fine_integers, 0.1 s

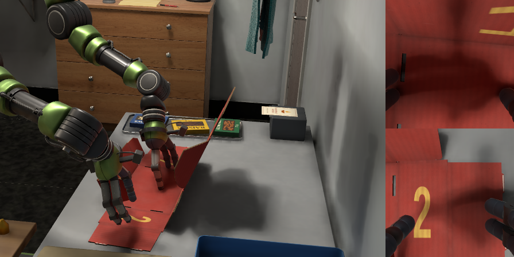R 496 -326 840, 35 3 -94, 0 -100 -3, 73, tips 0 -46 146, 12 44 147, -12 45 147. L 540 -71 800, 25 1 -97, -7 -100 -3, 105, tips 0 62 146, 12 -60 147, -12 -60 147. Camera 769 -1384 1486, -11 92 -38, 99 14 3
49609,-32573,84040,-30662,109,-5472,7304,0,-4578,14590,1152,4416,14668,-1151,4457,14666,54020,-7069,80038,-30974,1176,-3878,10508,0,6170,14590,1151,-6048,14672,-1151,-6048,14679

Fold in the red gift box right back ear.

52749,-35907,83425,-30004,2634,-6594,7290,0,-4570,14597,1151,4406,14675,-1151,4360,14633,53439,-6788,78263,-30999,1471,-3776,9008,0,5080,14843,1152,-6086,14665,-1151,-3248,14879
